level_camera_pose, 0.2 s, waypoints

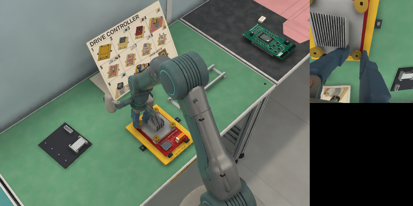R -70 1222 809, -9 99 -5, -83 -10 -54, 33. Base. Camera 1273, 0 80 60, 100 -1 0
R483806452491599495417490446033 B500500500

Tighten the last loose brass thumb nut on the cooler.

R482805451492599493429490430038
